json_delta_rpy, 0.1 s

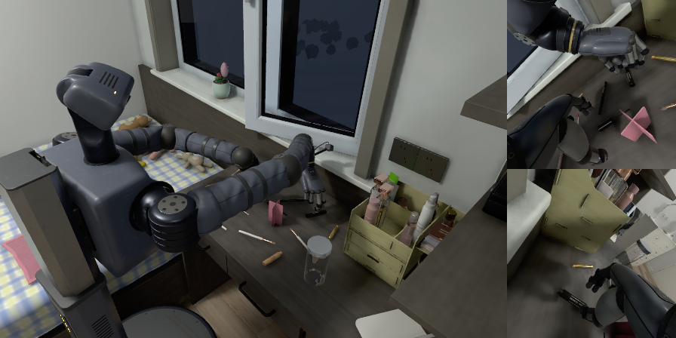R 629 -274 68, 0 0 -100, -53 -85 0, 31, tips 15 24 124, 24 70 125, 6 70 125, -10 40 66, -22 39 60. L 553 -117 82, 0 0 -100, -99 16 0, 74, tips 15 -2 124, 23 -91 125, 6 -91 125, -10 -40 66, -21 -39 60. Base. Camera -239 -703 880, 63 52 -57, 64 -77 0

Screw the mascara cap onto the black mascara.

{"left": {"position": {"x": -0.2, "y": -0.7, "z": -3.8}, "rotation": {"roll": 0.2, "pitch": 0.0, "yaw": -0.1}}}
